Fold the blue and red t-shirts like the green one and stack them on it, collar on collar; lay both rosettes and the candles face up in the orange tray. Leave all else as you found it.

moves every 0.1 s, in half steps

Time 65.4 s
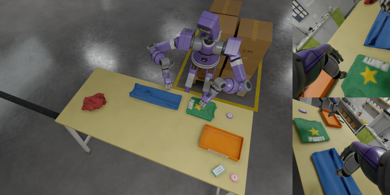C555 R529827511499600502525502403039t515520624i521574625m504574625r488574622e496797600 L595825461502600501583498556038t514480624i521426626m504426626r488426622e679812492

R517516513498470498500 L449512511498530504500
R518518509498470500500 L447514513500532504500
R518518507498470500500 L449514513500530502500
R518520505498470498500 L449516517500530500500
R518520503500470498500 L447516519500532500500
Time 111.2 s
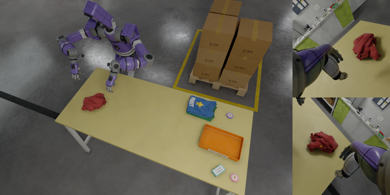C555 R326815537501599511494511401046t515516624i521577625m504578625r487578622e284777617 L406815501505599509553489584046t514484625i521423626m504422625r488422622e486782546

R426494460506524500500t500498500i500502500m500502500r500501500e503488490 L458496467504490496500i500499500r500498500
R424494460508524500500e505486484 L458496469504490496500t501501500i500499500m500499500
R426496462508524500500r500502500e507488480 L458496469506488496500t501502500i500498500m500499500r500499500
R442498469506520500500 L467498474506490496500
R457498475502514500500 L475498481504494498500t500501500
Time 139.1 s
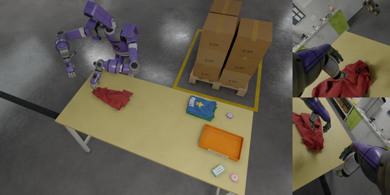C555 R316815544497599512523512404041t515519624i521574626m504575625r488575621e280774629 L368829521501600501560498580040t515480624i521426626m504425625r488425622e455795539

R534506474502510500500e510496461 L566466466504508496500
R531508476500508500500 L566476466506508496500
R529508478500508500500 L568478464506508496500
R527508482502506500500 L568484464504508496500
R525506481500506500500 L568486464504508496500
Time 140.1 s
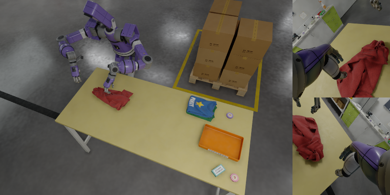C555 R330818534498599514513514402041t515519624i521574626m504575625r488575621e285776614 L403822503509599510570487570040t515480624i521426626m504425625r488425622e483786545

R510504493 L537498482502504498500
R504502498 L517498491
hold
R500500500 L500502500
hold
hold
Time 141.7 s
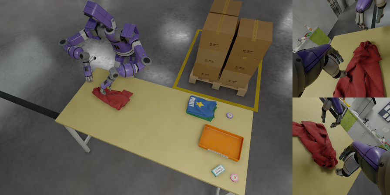C555 R354829541499600502512502401035t515522624i521572626m504572625r488573621e289783610 L392828504502600501594498534031t515476624i521430625m504429625r488428622e480789545

R554536509 L461528512498530504500t500501500i500499500m500501500
R552536507498502500500t500501500i500499499r500499500 L461528514500528504500t500501500i500499500r500501500
R552538503t500503500i500497499e528526470 L459532516500526502500i500501500
R550542499498502500500t500501500i500499500m500499500e530526470 L457536516500526502500i500499500m500499500r500501500
R546542497t500503500i500499500 L459538516500526500500t500495500i500502500m500501500
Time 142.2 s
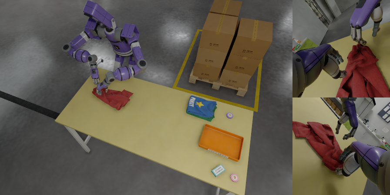C555 R367840542500600500510500400032t515523624i521570625m504571625r488572621e296791602 L382837508500600500600500509032t515477624i521429625m504429625r488429622e472794543

R544544497500502500500t500500501i500501500r500499500 L459542516500524500500t500499500i500501500
R542544494500502500500 L459542518500522500500t500497500i500503500
R538544494500504500500t500499500 L461544516500520500500t500502500i501500500
R530538496 L467538514500516500500i500499500
R520528495 L475528511500512500500i500499500
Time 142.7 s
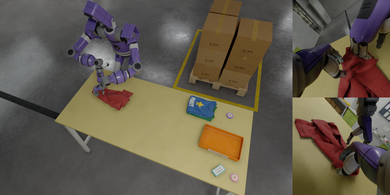C555 R377850541499600500507500400032t515523624i521571625m504571625r488571621e305799596 L372847512500600500600500491030t515476624i521431625m504431625r488430622e461800542

R510514497 L488514505
hold
R502500500
hold
hold
R500504500 L500504500
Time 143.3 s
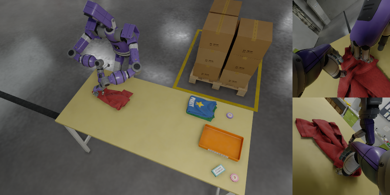C555 R378851540500600500507500400032t515523624i521571625m504571625r488571621e306801596 L371848512500600500599500490030t515476624i521430625m504431625r488430622e459801542

R500508500 L500508500
R500514500 L500514502
R500518498 L500518502
R498522498 L500520500
R498522498e500504502 L500518500
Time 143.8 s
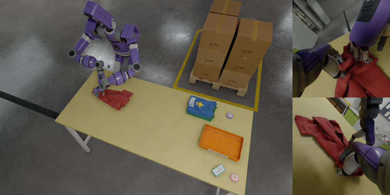C555 R377856540500600500507500400032t515523624i521571625m504571625r488571621e307803596 L371853512500600500599500490030t515476624i521430625m504431625r488430622e459802543

R500520498 L500518500
R500518498 L500520500
R500516498 L500516500
R500512500 L500512500
R500506500 L500506500e502496498
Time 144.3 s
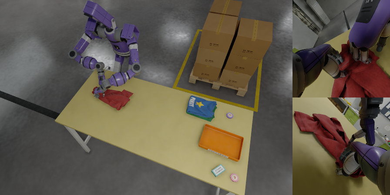C555 R377860540500600500507500400032t515523624i521570625m504570625r488571621e307804597 L371857513500600500599500490030t515476624i521431625m504431625r488430622e458804543

R500504500t500502500i500499500m500498500r500498501 Lt500498500i500502500m500502500r500503500
R500502498t500504499m500500501r500495501 Lt501492499i500504500r500506500
R500502498t501511498i500496500m500498500 Lt501483496i500509498m500504499
R500502498t500503500m500496500 Lt502473491i499515496m500508498r500505500
R500502498t500501501i500497500m500496500r500497500 L502500500t502475490i499515495m500509497r500504500
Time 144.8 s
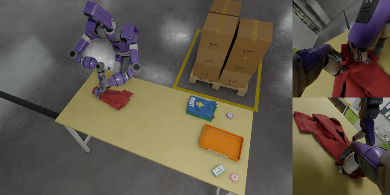C555 R378860539500600500507500400022t515530624i521567625m504567625r488566622e307804597 L371857513500600500599500490002t516457620i521441623m504438624r488437622e458803543

R500502496t499499501i500496500m500496500 Lt502483493i499511496m500508498r500504500
Rt500501500i500499500m500499500r500497500 Li500512496r500503500
R500502498t501513496i500494498m500497499r500497500 Lt502485493i500513496m500505499r500503500
R500502498t500504500i500497500m500496500r500496500 L502500500t502484492i500514495m500506498r500503500
R500502496 Lt502483492i499515495m500506498r500503500
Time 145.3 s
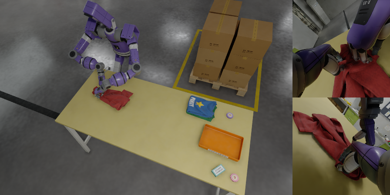C555 R378860538500600500507500400011t516536623i521562624m504562624r488561622e308804596 L372857513500600500599500490000t517456620i521440624m504442623r488442622e459803543

R498502496t499498502i500499501m500497501r500496500 Lt502482492i499516494m500506498
R498502496t500502501i500498501m500496501 Lr500502500
Ri500498501m500496501r500495500 L502500500t502481491i500517494m501507498r500502500
R500502498t500505500i500497501m500495500r500494499 Lt502480491
R500502498t500505500i500496500m500494500r500494499 Lt502480490i499518493r500502500
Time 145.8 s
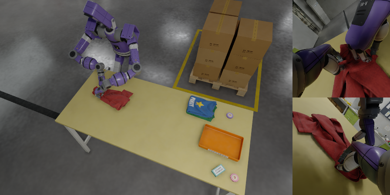C555 R378860537500600500508500400004t515537625i521557626m504556625r488554622e308804596 L372857513500600500599500490000t517456621i522440625m504443624r488445622e459803543

Rt500505500i500495500m500494500r500494500 Lt502479490i498519493m500507497
Rt500506500i500494500m500495500 Lm500508497
R500504500t500507500i500494500m500494500r500496500 Lr500501500
Ri500492498 Lt502478489i499520492m501508497r500502500
Rt501512496i500492497m500496498 L500500498t502477489
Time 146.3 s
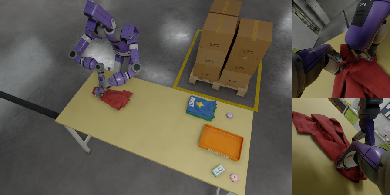C555 R378860537500600500507500400000t515539627i521553626m504550627r488547622e308804596 L372857513500600500599500490000t517456621i521440626m504443625r488447622e459803543

Rt502527490i499484494m501491496
Rt504538483i497478490m501488494 Lt502477488i499521491m500509496
Rt504539481i496477489m501488494
Rt503540481 Lt502477488
Lr500501500
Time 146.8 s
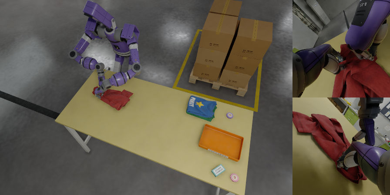C555 R378860537500600500507500400000t517541626i523551626m509549627r488547622e308804596 L372857512500600500599500490000t518456622i524440626m504444625r488448622e459803543

R500498502 L500494500
R500488502 L500484500
R500474504 L500470496
R504458508 L498458494
R507452514502498498500t502539481e492474492 L495450490
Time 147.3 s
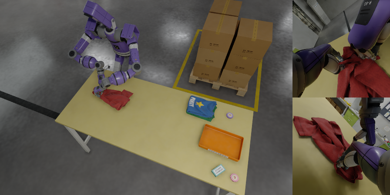C555 R378853538499600500507500400000t517541626i523552626m508547626r488547622e307802595 L372850512500600500599500490000t519456622i524441626m504445624r488449622e460801542

R505450514500496500500e490470491 L493450486500498500500
R507452518500492500500 L491454479500496500500
R509454523500488500500 L488456473500494500500
R511456525500486500500 L486458471500494500500
R510458527502484500500 L484464469500492500500
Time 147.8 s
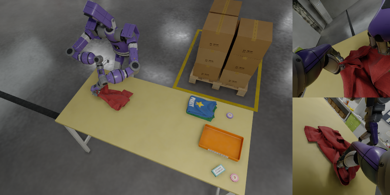C555 R380841544500600499517499401000t517541626i523552626m507546625r488547622e305796594 L369838505500600500600500494000t519456622i524441626m504445624r488449622e456796539

R509464525502486500500 L486470469500492500500
R507474518500488500500 L489478477500494500500
R505486512500492500500 L493486486
hold
hold
hold
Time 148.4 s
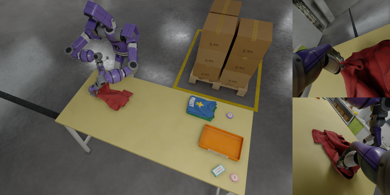C555 R381836547500600500524500403000t517541626i523552626m507546625r488547622e303793594 L366834501500600500600500498000t519456622i524441626m504445624r488449622e451793538

hold
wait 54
R498490502498498500500 L494492494500498502500
R498478506496494498500 L491482487500498506500
R496466508494492498500e484476507 L485470481500496508500
R495456510492490498500 L483462477499496510500
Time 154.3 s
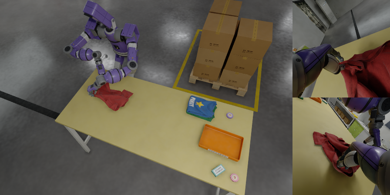C555 R381831548501600496528496404000t517541626i523552626m507546625r488547622e301791595 L364829498496600500600504500000t519456622i524441626m504445624r488449622e450792538

R495450512492488498500 L483456475499496510500
R495450512492488498500 L485456475499494512500
R498450508492488498500 L487456475499494512500
R498450506492488498500 L489454475499494512500
R498450504492490496500 L491454479499494510500e496478494
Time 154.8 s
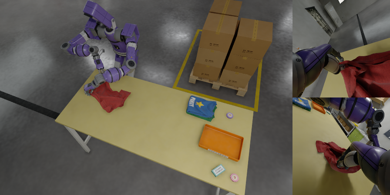C555 R380818550504599489538488408000t517541626i523552626m507546625r488547622e297784598 L360818492486599499599514505000t519455622i524441626m504445624r488449622e447788536

R498448504492490496500 L493450482499492512500
R500448502492488498500e485468509 L497450482499492512500
R502448500494488498500 L499450482497492512500
R502448500494490496500 L501450482497490510500
R502448500494490496500 L503452484499490510500
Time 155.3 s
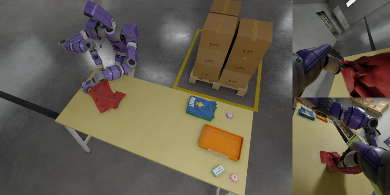C555 R381804551509598483546481413000t518541626i523552626m507546626r488547622e294777600 L359805487476597497596524512000t518455622i524441626m504445624r488449622e448783535

R502448500494490496500 L505448484499490510500
R504450498494490496500 L509448484497490510500
R506450498494490496500 L511450487497488510500t501477488
R506454498494490498500 L513454489497488510500
R506460498496492498500 L511458491498492508500
